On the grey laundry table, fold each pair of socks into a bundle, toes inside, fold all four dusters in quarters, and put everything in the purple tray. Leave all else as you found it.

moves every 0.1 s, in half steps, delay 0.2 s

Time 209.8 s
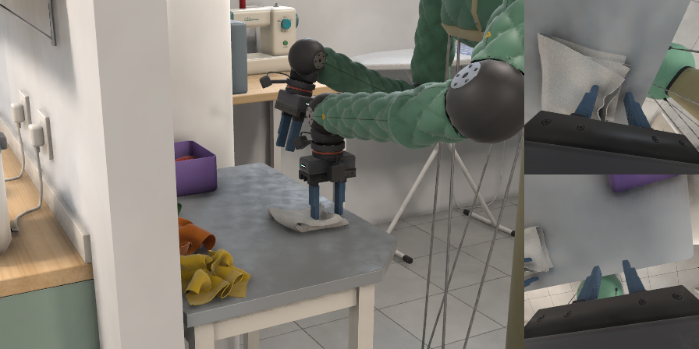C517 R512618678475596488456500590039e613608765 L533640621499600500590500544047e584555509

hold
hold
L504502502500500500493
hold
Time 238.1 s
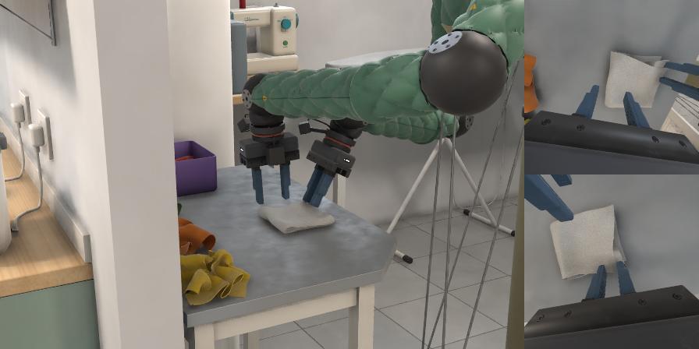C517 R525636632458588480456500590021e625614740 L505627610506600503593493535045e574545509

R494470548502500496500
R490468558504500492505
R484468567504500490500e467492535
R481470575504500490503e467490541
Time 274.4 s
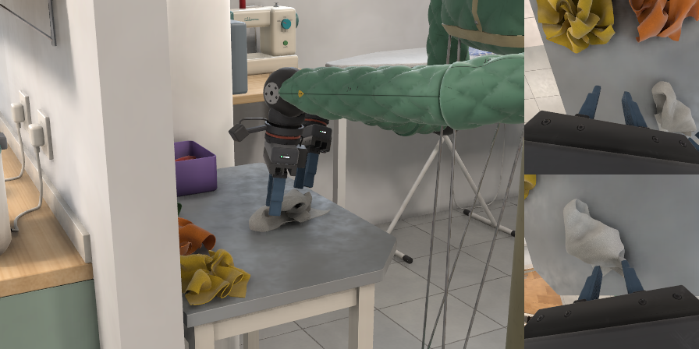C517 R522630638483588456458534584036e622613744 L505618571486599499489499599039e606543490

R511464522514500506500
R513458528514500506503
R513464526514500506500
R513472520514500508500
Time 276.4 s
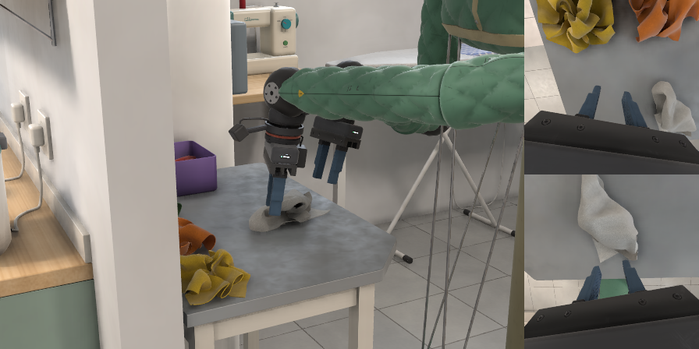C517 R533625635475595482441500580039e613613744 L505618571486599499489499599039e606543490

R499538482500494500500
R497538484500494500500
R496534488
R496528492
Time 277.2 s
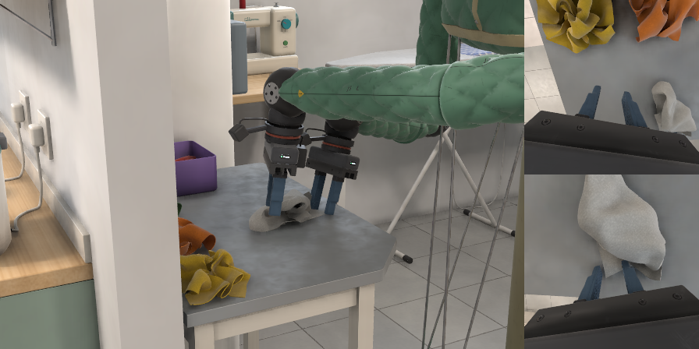C517 R531640628477595480435500576036e612614742 L505618571486599499489499599039e606543490

hold
hold
hold
R502500502500500500490
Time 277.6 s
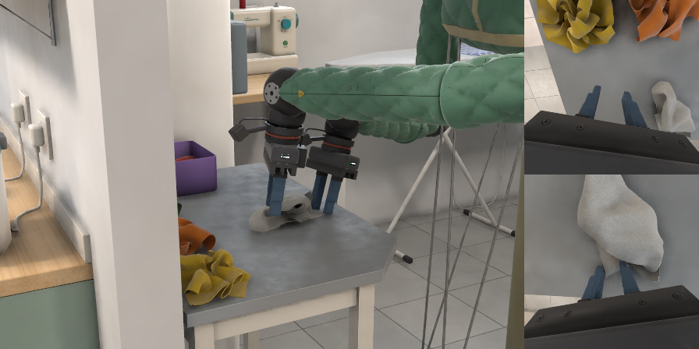C517 R531640628476595481435500576028e612614742 L505618571486599499489499599039e606543490

R502500502500500500490
R502500502498500500503
hold
R502500502500500500494
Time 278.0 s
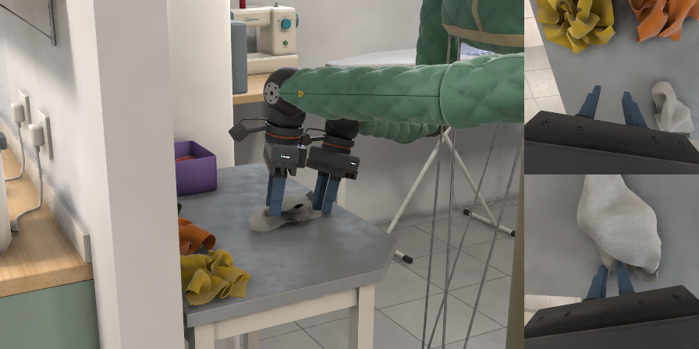C517 R531640628476595481436499576018e612614742 L505618571486599499489499599039e606543490

R500500502500500500490
R500500502500500500490
hold
R502500502500500500503
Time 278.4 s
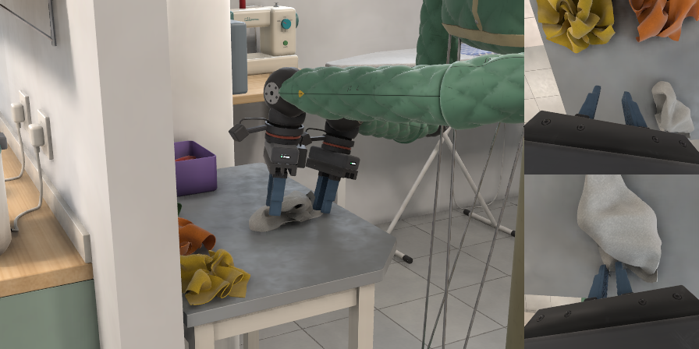C517 R531640628476595480436500576011e612613742 L505618571486599499489499599039e606543490

hold
R502500502500500500493
hold
hold
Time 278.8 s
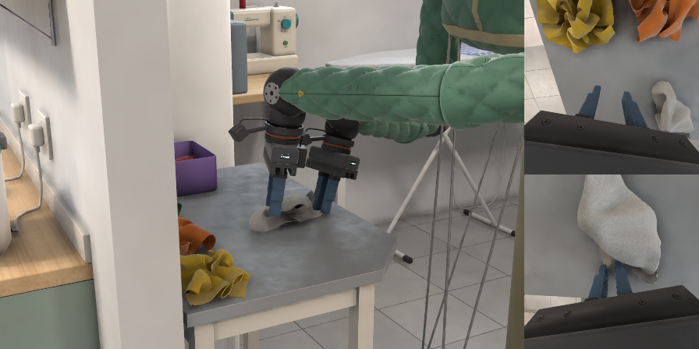C517 R531640628476595480436500576014e612613742 L505618571486599499489499599039e606543490

R502500502500500500503
R502500502500500500495
hold
hold
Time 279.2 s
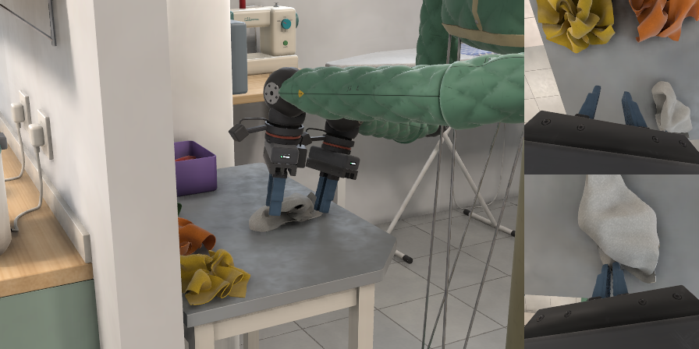C517 R531640628476595480435499576007e612613742 L505618571486599499489499599039e606543490

hold
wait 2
R498484500494502498500
R494466498488504498500
R490452496486504498500
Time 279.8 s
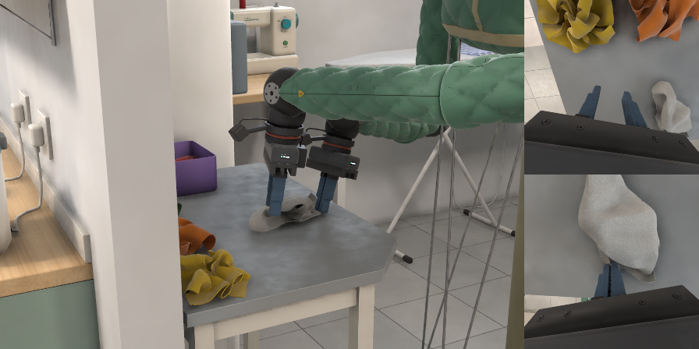C517 R531639628476595480436500577002e612613742 L505618571486599499489499599039e606543490

R488444494486504500500
R486438494486506500500
R486434494486506498500
R486432492486506498500
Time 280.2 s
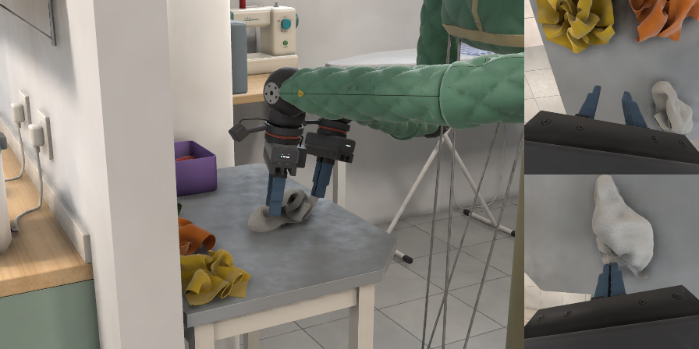C517 R528629626477593471438508578002e612614741 L505618571486599499489499599039e606543490

R484434491486506498500
R480432489484506497500
R480430487484506497500
R478426487484508495500
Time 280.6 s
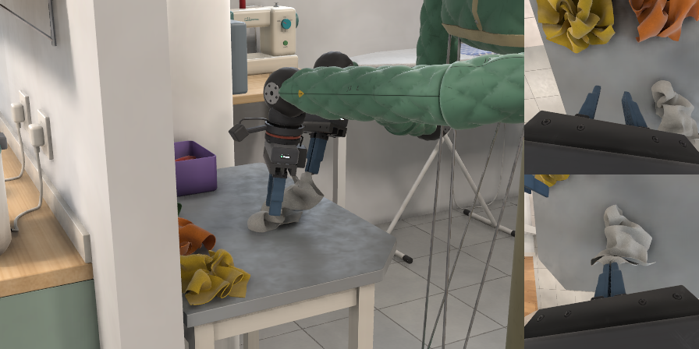C517 R525615624477590463442518580002e611614736 L505618571486599499489499599039e606543490

R476422485482508495500
R473416483482506495500
R471416483484506495500
R469412481484508495500
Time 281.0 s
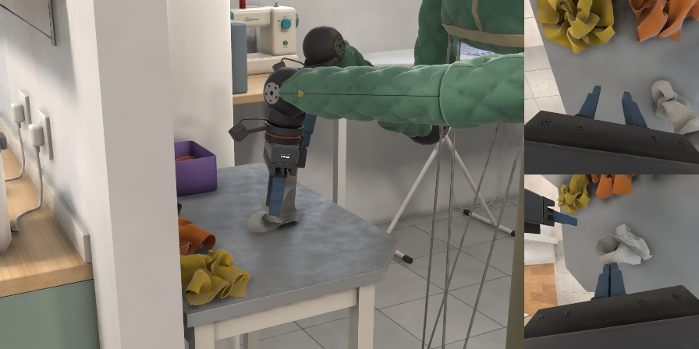C517 R520600621477586453447529580002e607615728 L505618571486599499489499599039e606543490

R471412481482508495500
R471414481482508497500
R469416481482508497500
R471418481484506495500
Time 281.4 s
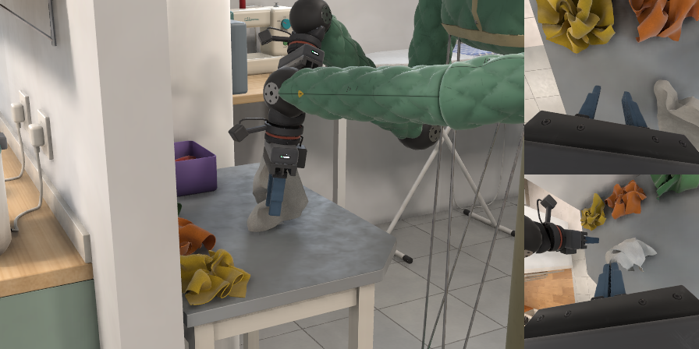C517 R513581616478580444453541578002e599615716 L505618571486599499489499599039e606543490

R471418483482508495500
R473426483482508495500
R474430485482508495500e470486435
R478436487482508495500e472486443
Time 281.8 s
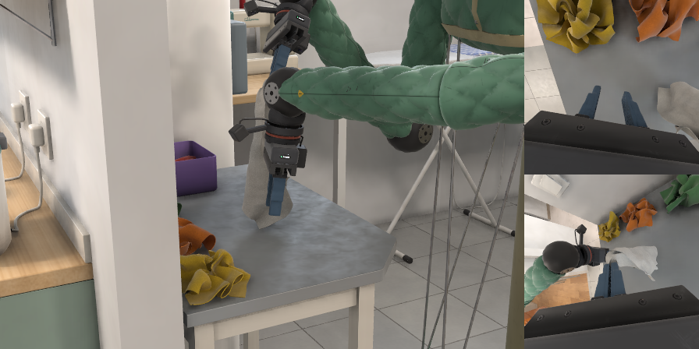C517 R506564611477573436458552575002e591613703 L505618571486599499489499599039e606543490

R482446489484508495500e467488473
R484454491484506497500e462490501
R488464496484506497500e476494499
R494480500488504498500e492496492
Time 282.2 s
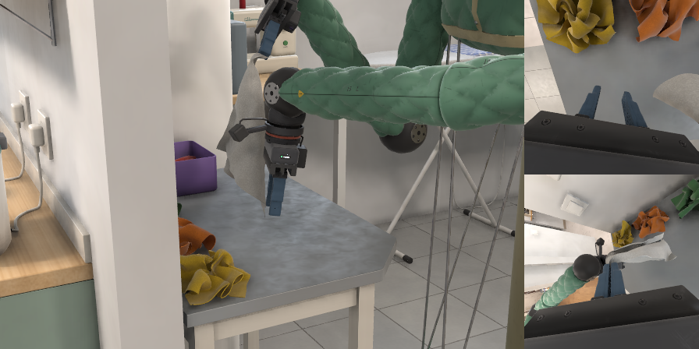C517 R501552608475566429464562570002e585610693 L505618571486599499489499599039e606543490

R500490500
hold
hold
hold
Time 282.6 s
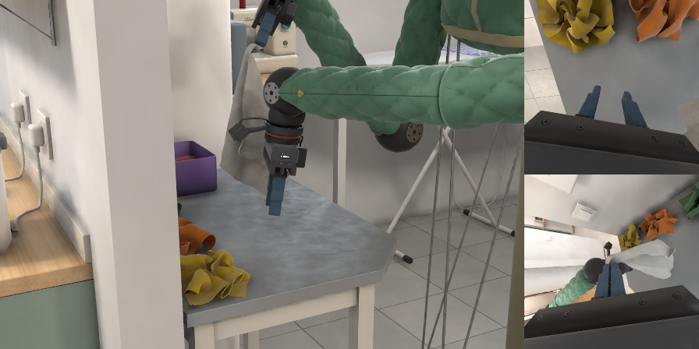C517 R500548607475562425467567567002e583610693 L505618571486599499489499599039e606543490

hold
hold
hold
hold
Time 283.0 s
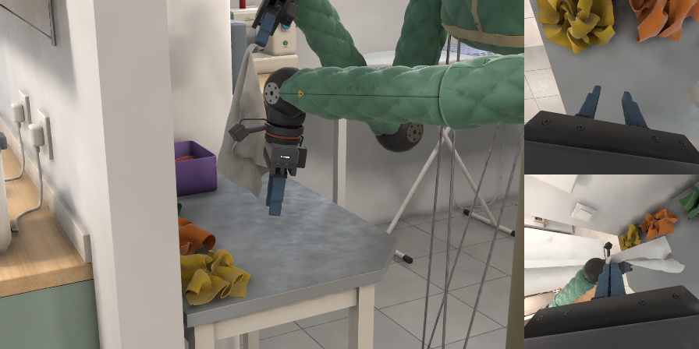C517 R500548607475562425467567567002e583610693 L505618571486599499489499599039e606543490

hold
hold
hold
hold
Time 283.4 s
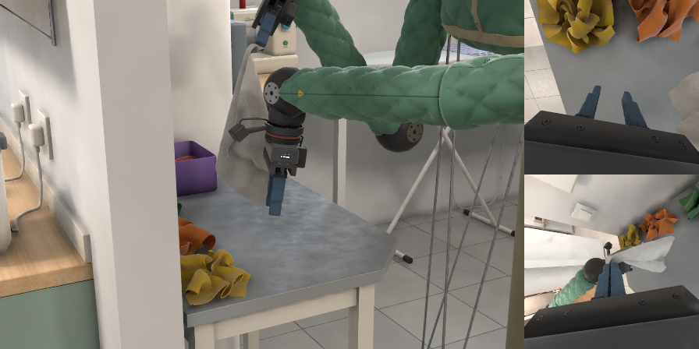C517 R500548607475562426467567567002e583610693 L505618571486599499489499599039e606543490

hold
hold
hold
hold
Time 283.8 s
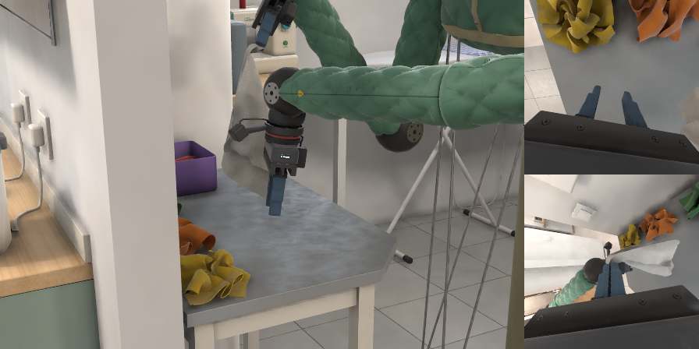C517 R500548607475562425467567567002e583610693 L505618571486599499489499599039e606543490

hold
hold
hold
hold
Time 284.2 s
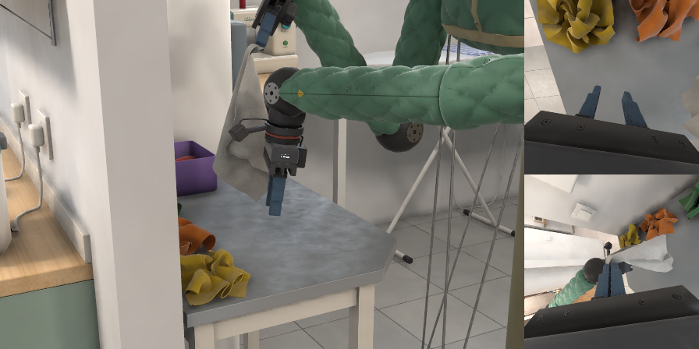C517 R500548607475562426467567567002e583610693 L505618571486599499489499599039e606543490

hold
hold
hold
hold
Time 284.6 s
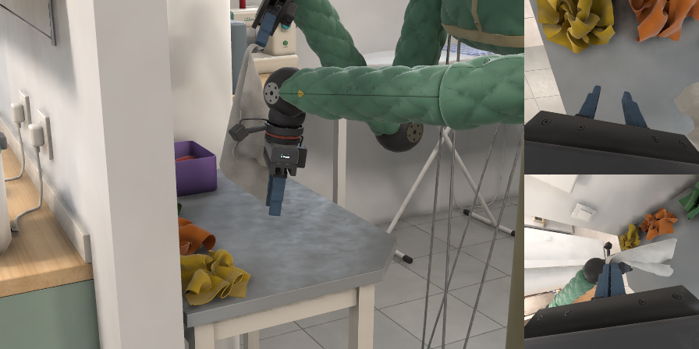C517 R500548607475562426467567567002e583610693 L505618571486599499489499599039e606543490

hold
hold
hold
hold
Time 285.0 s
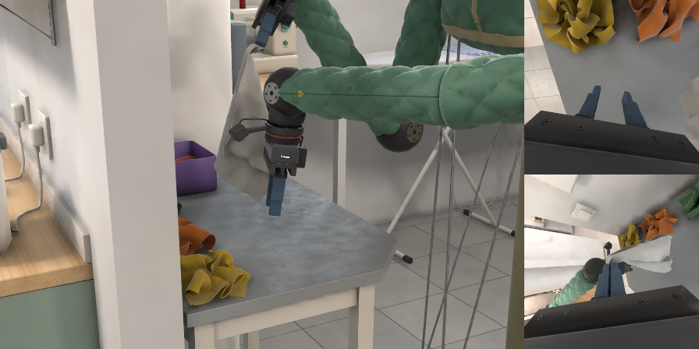C517 R500548607475562426467567567002e583610693 L505618571486599499489499599039e606543490

hold
hold
hold
hold
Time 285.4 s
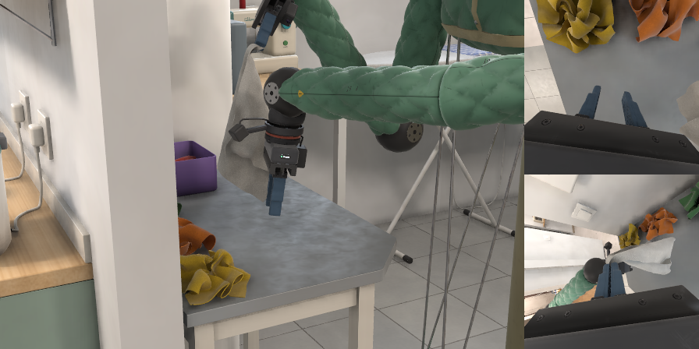C517 R500548607475562426467567567002e583610693 L505618571486599499489499599039e606543490

hold
hold
hold
hold
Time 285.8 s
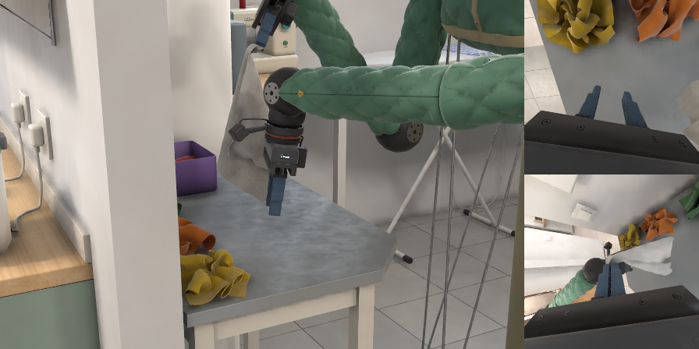C517 R500548607475562426467567567002e583610693 L505618571486599499489499599039e606543490

hold
hold
hold
hold
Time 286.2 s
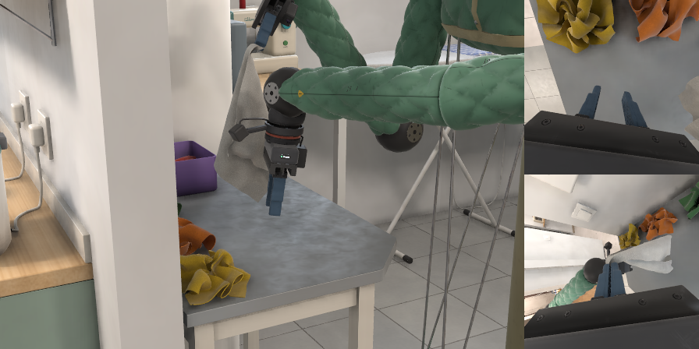C517 R500548607475562426467567567002e583610693 L505618571486599499489499599039e606543490

hold
hold
hold
hold
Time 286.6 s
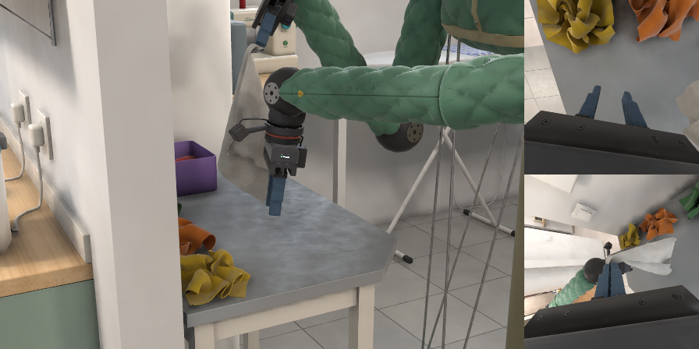C517 R500548607475562426467567567002e583610693 L505618571486599499489499599039e606543490

hold
hold
hold
hold
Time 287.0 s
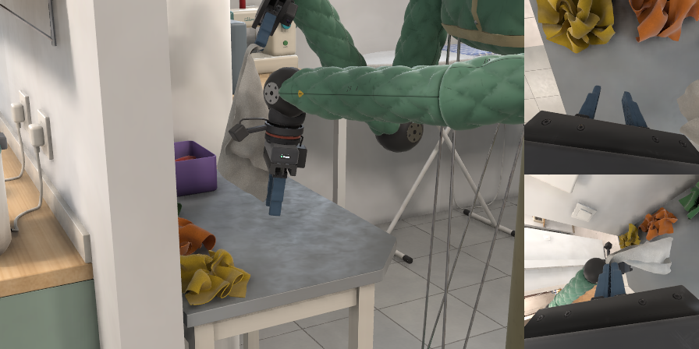C517 R500548607475562426467567567002e583610693 L505618571486599499489499599039e606543490

hold
hold
hold
hold
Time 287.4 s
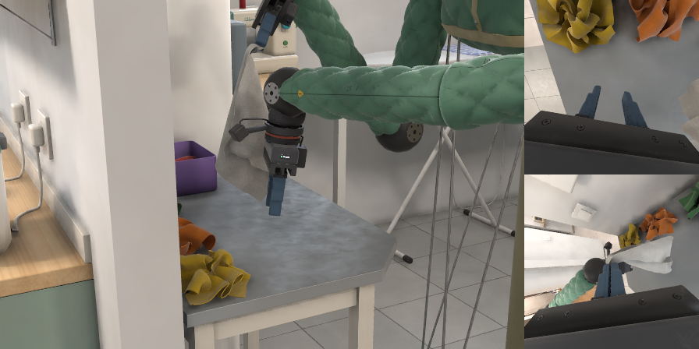C517 R500548607475562426467567567002e583610693 L505618571486599499489499599039e606543490

hold
hold
hold
hold
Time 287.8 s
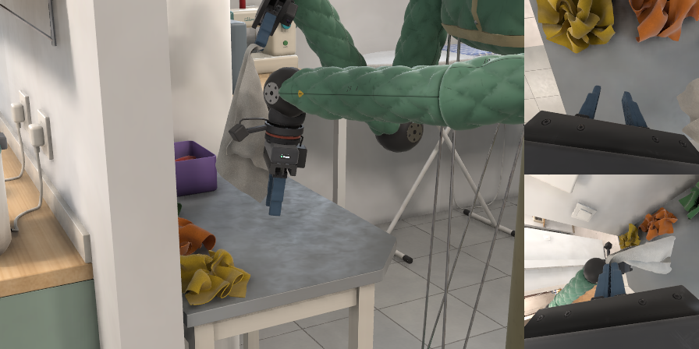C517 R500548607475562426467567567002e583610693 L505618571486599499489499599039e606543490

hold
hold
hold
hold
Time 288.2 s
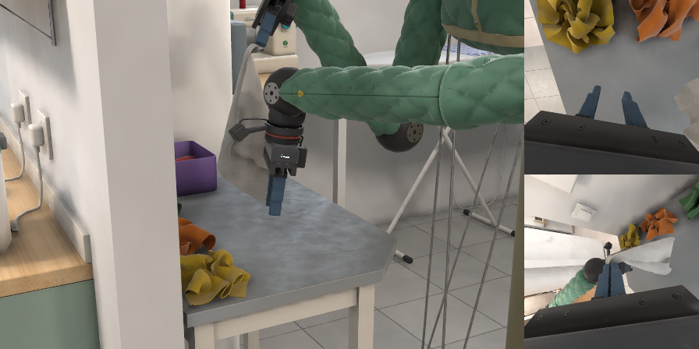C517 R500548607475562426467567567002e583610693 L505618571486599499489499599039e606543490

hold
hold
hold
hold
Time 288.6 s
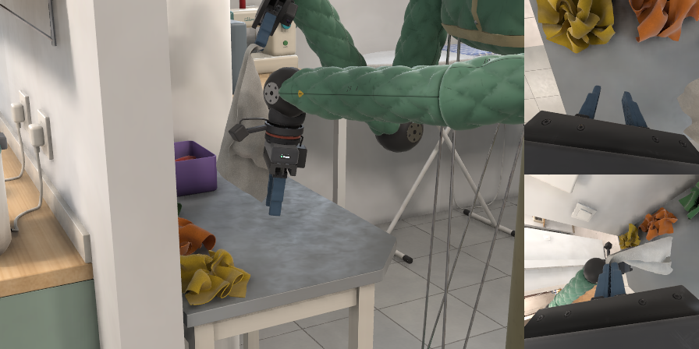C517 R500548607475562426467567567002e583610693 L505618571486599499489499599039e606543490

hold
hold
hold
hold
hold
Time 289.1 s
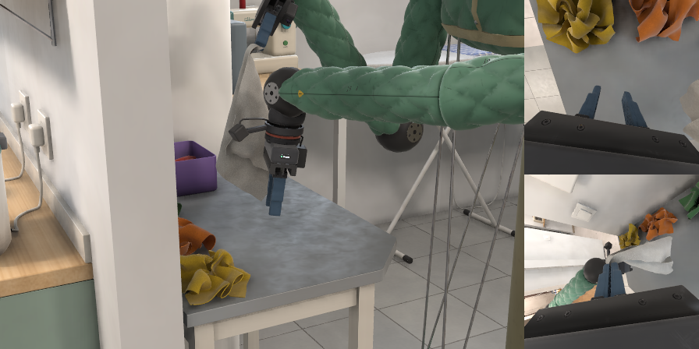C517 R500548607475562426467567567002e583610693 L505618571486599499489499599039e606543490

hold
hold
hold
hold
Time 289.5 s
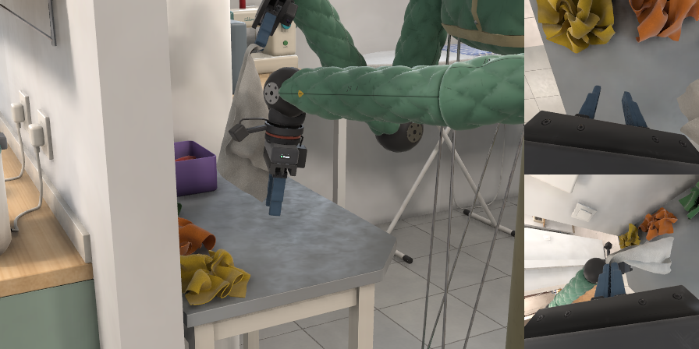C517 R500548607475562425467567567002e583610693 L505618571486599499489499599039e606543490

hold
R500498500504490506500 L504496496498498500500
R500498496508478514500 L506494488498496500500
R498498494509472518500 L507494480500494500500
R500498492509472518500 L509494478500494500500e510488488
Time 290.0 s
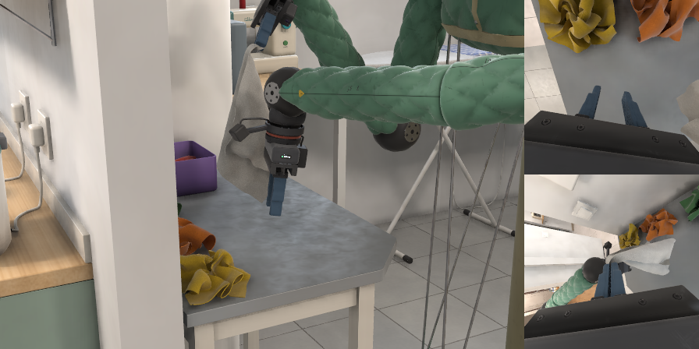C517 R500548607476562426461564566002e582609694 L506618570486599498488500599039e606543490

R500498490509474518500 L511494474500494500500
R500498488509474518500 L511494472500494500500
R500498488509474516500 L511494470500494500500
R500498488509472516500 L511494470500494500500
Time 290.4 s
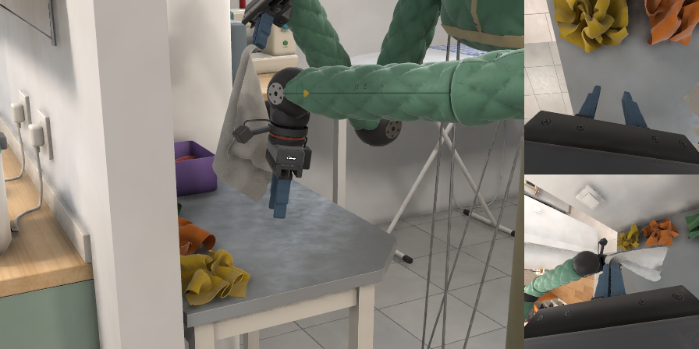C517 R499549604482565426440552561002e571608700 L507618565486599498483500599039e609541487

R498498488509472518500 L511492468500494500500
R498498488509474518500 L511492470500494500500
R498498488509474518500 L511494472500494500500
R498498488509472518500e454476506 L511494474500494500500
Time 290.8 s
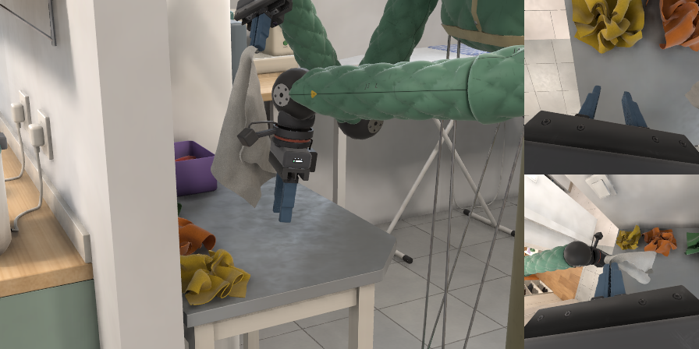C517 R499549601488569428423539550002e561604705 L509617558487599498479500598039e614538484

R498498488509472518500 L509494476500494500500
R498498486509474518500 L509494478498494500500
R498500488509474518500 L507496484498494500500
R498498488509472518500 L504494490
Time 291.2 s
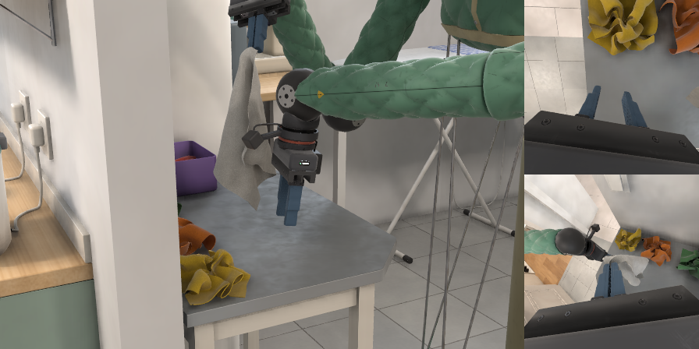C517 R498549597493573432410524536002e552600708 L511616552487599497475499597039e619536482

R498500490507474520500 L504494496500498502500
R498500488503474522500 L502496500
R498500486501472526500
R498502488501472526500
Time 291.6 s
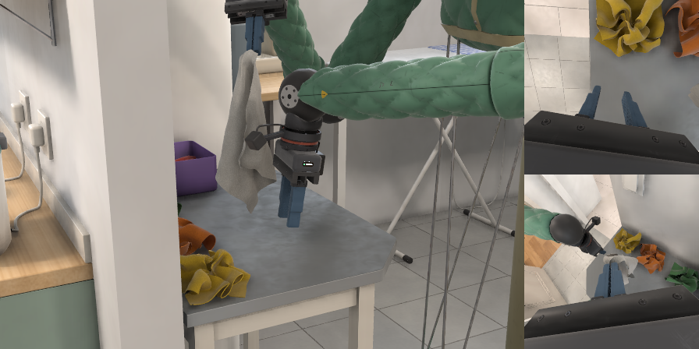C517 R497550594495576435403511521002e543595710 L512616549487599496472500596039e621535481

R498506486499474524500 L502496502
R496506486499474524500e480486509
R498506486501472524500e480486507
R498504486501472524500
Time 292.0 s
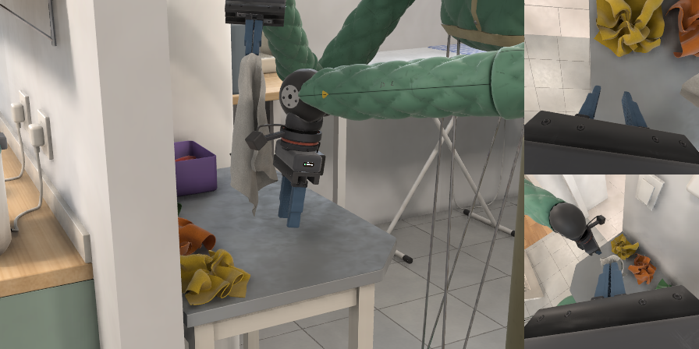C517 R496552590494575435400491499002e537592715 L512616549486599496472500596039e621535481

R498506486501474526500
R496506488499474526500
R498506490499474524500
R498504492501474524500
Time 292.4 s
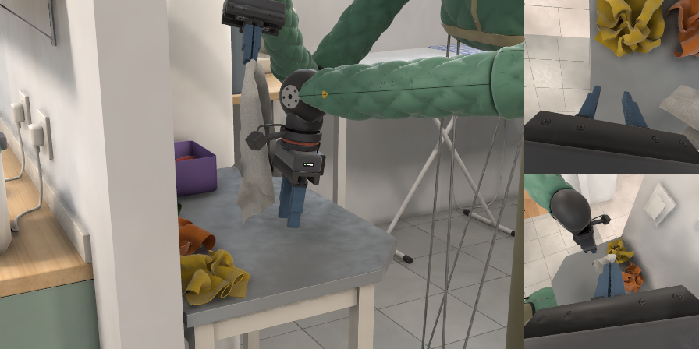C517 R495554587493575434406472479002e533588717 L512616549486599496472500596039e621535481

R498504492501474524500
R498504492501474524500
R500502492501472524500
R500500496499474524500
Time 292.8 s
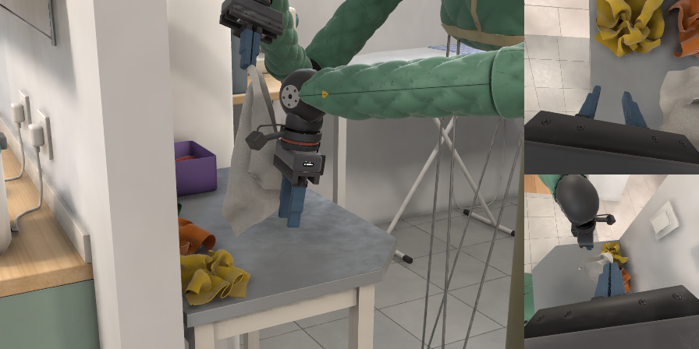C517 R495555584493574433419457461002e529585721 L512616549486599496472500596039e621535481

R502500500500484514500
hold
hold
hold
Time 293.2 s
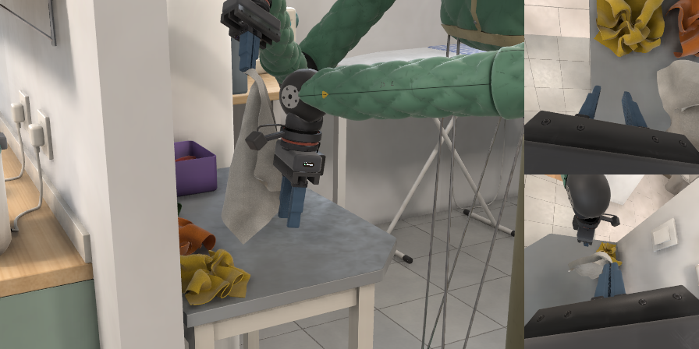C517 R494556583493574433432447450002e525581724 L512616549486599496472500596039e621535481

hold
hold
R502496504
hold
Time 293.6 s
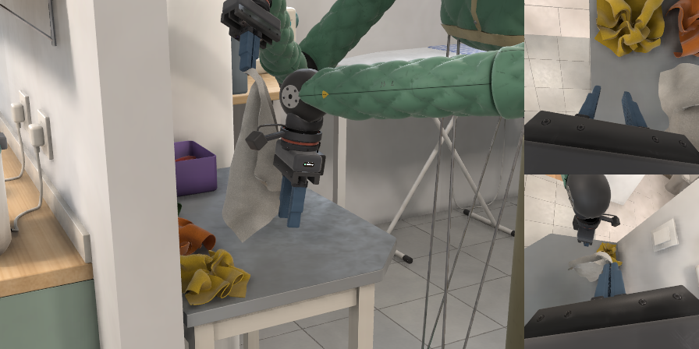C517 R494556583493574433432447450002e525581724 L512616549486599496472500596039e621535481

hold
hold
hold
hold
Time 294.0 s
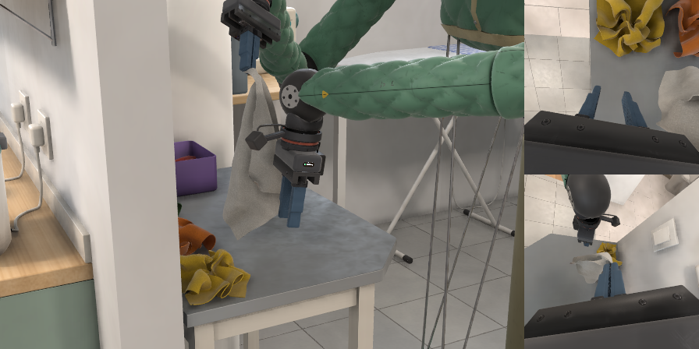C517 R494556583493574433431447450002e525581724 L512616549486599496472500596039e621535481

hold
hold
R511514516504502502500
R523534531506502502500e519516521
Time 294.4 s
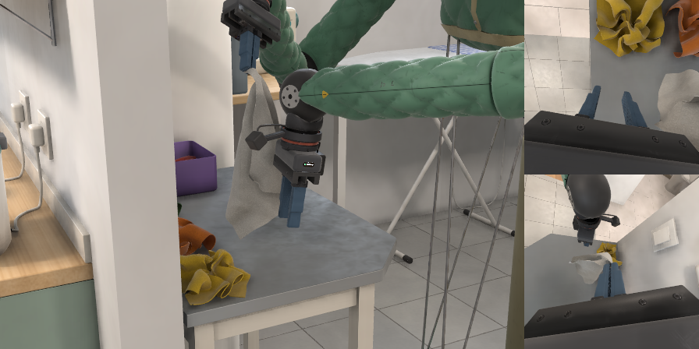C517 R495556583493574433431447450002e525581724 L512616549486599496472500596039e621535481

R531550543506502500500e531524535
R534558549508504498500e533522543
R536564555508504500500e536520551
R538566557508504500500e540520555
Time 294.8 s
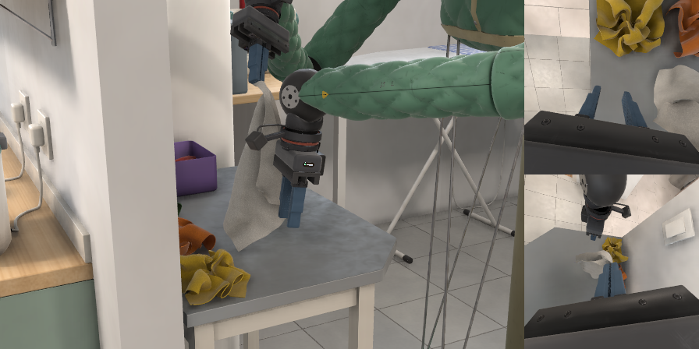C517 R499564589491576436431449449002e529584729 L512616549486599496472500596039e621535481

R538566555508502500500e540520555
R540566555508502498500
R540564557510502498500
R540562557510504500500
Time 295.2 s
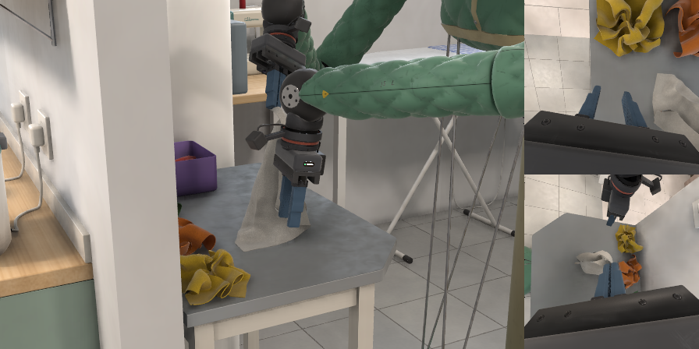C517 R507579601490580441429452448002e538589742 L512616549486599496472500596039e621535481

R542564559510504500500
R546568564510502498500
R548568566510502498500
R548568568510502498500e552504560
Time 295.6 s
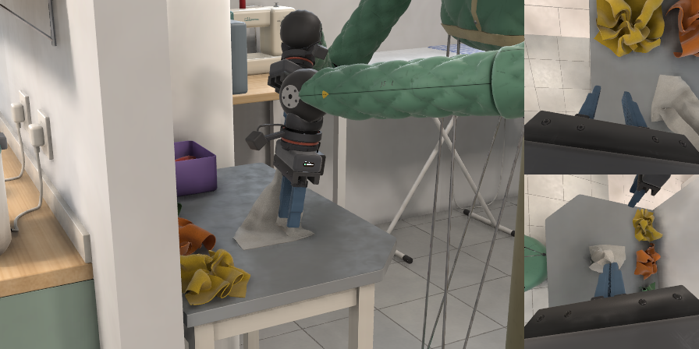C517 R516593613489584447428456446002e547591756 L512616549486599496472500596039e621535481

R548568566510504498500e552504558
R548568566510504498500e548498556
R544562562510502500500
R542558557510502500500
